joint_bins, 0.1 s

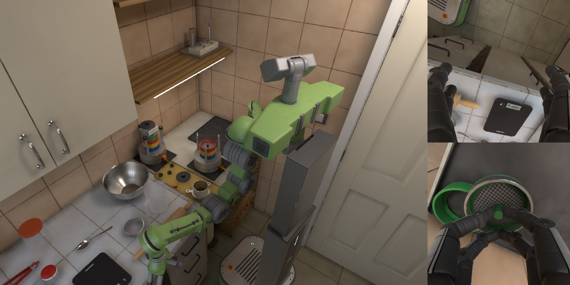R joints 28 -9 55 60 140 114 64, 500 -427 82, 17 -14 -98, 64 77 0, 7, tips 18 -12 146, 18 11 146, -18 5 143, -18 -5 143. L joints 90 -5 68 54 108 161 -45, 78 637 183, 0 0 -100, -45 89 0, 126, tips 18 74 147, 18 -74 147, -18 -74 147, -18 74 147. Torso joints 842. Base. Camera -384 824 1221, 55 -55 -63, -71 -71 0

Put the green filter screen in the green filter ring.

132 131 126 125 130 126 125 0 128 128 128 128 128 128 128 128 128 128 128 128 128 128 128 128 128 128 128 255 128 128 128 128 128 128 128 128 128 128 128 128 128 128 128 128
